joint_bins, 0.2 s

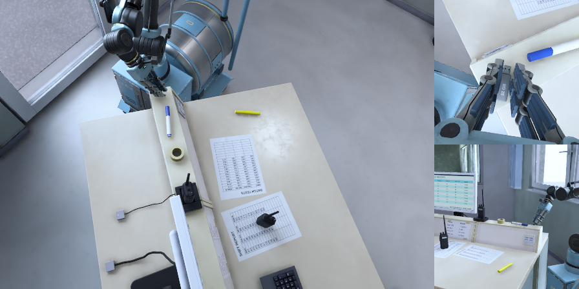R joints -21 -32 103 34 83 -82, 481 237 925, -10 57 -82, 98 18 0, 18. Camera 1008 709 1983, -40 -12 -91, -53 84 12

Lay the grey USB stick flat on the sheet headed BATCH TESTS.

128 126 117 128 128 128 26
